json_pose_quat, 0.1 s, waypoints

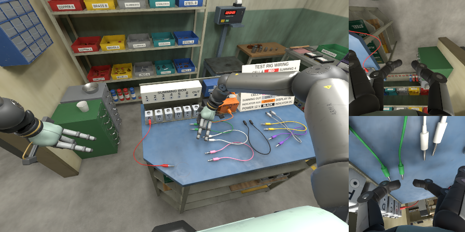R 605 -247 898, -4 36 -93, -98 18 11, 24, tips 0 -22 129, 23 103 129, 0 20 130, -23 103 129. L 488 340 1054, 21 -4 -98, 17 99 -1, 20, tips 0 19 144, 23 -103 129, 0 -18 146, -23 -102 129. Base. Camera 134 -15 1517, 68 -13 -72, -19 -98 0
{"right": {"position": [0.605, -0.247, 0.898], "rotation": [0.101, -0.622, 0.761, 0.157], "gripper": 0.024, "thumb": [0.000, -0.022, 0.129], "index": [0.023, 0.103, 0.129], "middle": [0.000, 0.020, 0.130], "ring": [-0.023, 0.103, 0.129]}, "left": {"position": [0.488, 0.340, 1.054], "rotation": [0.105, 0.085, 0.991, -0.013], "gripper": 0.020, "thumb": [0.000, 0.019, 0.144], "index": [0.023, -0.103, 0.129], "middle": [0.000, -0.018, 0.146], "ring": [-0.023, -0.102, 0.129]}, "base": [0.000, 0.000, 0.000]}

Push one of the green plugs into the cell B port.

{"right": {"position": [0.606, -0.246, 0.898], "thumb": [0.000, -0.023, 0.129], "ring": [-0.023, 0.102, 0.130]}, "left": {"position": [0.488, 0.341, 1.054], "gripper": 0.019, "thumb": [0.000, 0.020, 0.145], "middle": [0.000, -0.017, 0.146], "ring": [-0.023, -0.103, 0.130]}}
